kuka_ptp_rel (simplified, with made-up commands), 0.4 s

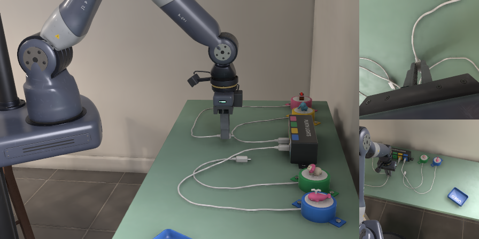R joints 30 48 88 0 44 0, 462 -231 32, 0 0 -100, 51 86 0, 12. Torso joints 496. Base. Camera 8 -1176 492, 31 88 -37, 93 -35 -6

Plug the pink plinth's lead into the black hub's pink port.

PTP_REL {A1 -3.20, A2 3.38, A3 -15.22, A4 -0.03, A5 11.88, A6 3.77}
GRIP(0.0)
